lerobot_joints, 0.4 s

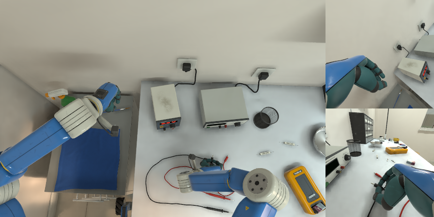R joints 88 56 -128 120 -131 88 36, 483 -334 783, 57 -15 -81, -27 -96 -1, 0, tips 18 37 106, 19 55 108, 7 45 65. L joints 95 48 -55 88 75 -85 45, 632 41 1174, 2 -2 -100, -96 27 -3, 8, tips 15 -35 124, 21 -58 125, 4 -58 126. Torso joints 558. Base. Camera 377 -113 1893, 31 0 -95, -3 -100 -1
{"right_j1.pos": 88.3, "right_j2.pos": 55.5, "right_j3.pos": -127.9, "right_j4.pos": 120.1, "right_j5.pos": -130.7, "right_j6.pos": 87.8, "right_j7.pos": 35.6, "right_grip.pos": 0, "right_thumb_x.pos": 18.1, "right_thumb_y.pos": 36.8, "right_thumb_z.pos": 106.0, "right_index_x.pos": 18.7, "right_index_y.pos": 54.5, "right_index_z.pos": 107.9, "right_middle_x.pos": 6.6, "right_middle_y.pos": 44.6, "right_middle_z.pos": 64.5, "left_j1.pos": 94.6, "left_j2.pos": 47.8, "left_j3.pos": -54.7, "left_j4.pos": 88.3, "left_j5.pos": 74.9, "left_j6.pos": -84.7, "left_j7.pos": 45.1, "left_grip.pos": 9, "left_thumb_x.pos": 15.4, "left_thumb_y.pos": -35.2, "left_thumb_z.pos": 124.5, "left_index_x.pos": 21.3, "left_index_y.pos": -58.4, "left_index_z.pos": 125.2, "left_middle_x.pos": 4.2, "left_middle_y.pos": -58.4, "left_middle_z.pos": 125.6, "t1.pos": 557.8, "forward.pos": 0.0, "left.pos": 0.0, "turn_left.pos": 0.0}

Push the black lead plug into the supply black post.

{"right_j1.pos": 90.2, "right_j2.pos": 49.8, "right_j3.pos": -124.8, "right_j4.pos": 120.0, "right_j5.pos": -131.8, "right_j6.pos": 85.8, "right_j7.pos": 35.0, "right_grip.pos": 0, "right_thumb_x.pos": 22.0, "right_thumb_y.pos": 62.0, "right_thumb_z.pos": 87.6, "right_index_x.pos": 24.8, "right_index_y.pos": 30.4, "right_index_z.pos": 87.8, "right_middle_x.pos": 6.6, "right_middle_y.pos": 44.3, "right_middle_z.pos": 63.1, "left_j1.pos": 87.0, "left_j2.pos": 37.7, "left_j3.pos": -54.3, "left_j4.pos": 77.9, "left_j5.pos": 76.5, "left_j6.pos": -67.7, "left_j7.pos": 20.0, "left_grip.pos": 9, "left_thumb_x.pos": 15.4, "left_thumb_y.pos": -35.0, "left_thumb_z.pos": 123.8, "left_index_x.pos": 21.4, "left_index_y.pos": -58.4, "left_index_z.pos": 125.2, "left_middle_x.pos": 4.2, "left_middle_y.pos": -58.5, "left_middle_z.pos": 124.7, "t1.pos": 558.2, "forward.pos": 0.1, "left.pos": 0.1, "turn_left.pos": 0.0}
